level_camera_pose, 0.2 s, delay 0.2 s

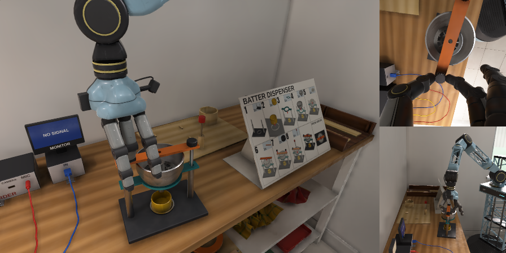R -144 297 423, 0 100 -1, 61 -1 -79, 21, tips 0 -29 175, 30 95 176, 0 15 177, -30 94 176. Camera 520, 1 47 88, 100 -2 0
R464574356500600499561499421021t500500500i500500500m500500500r500500500

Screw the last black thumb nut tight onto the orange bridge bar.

R463575355501600499489499401006t500512497m500482492
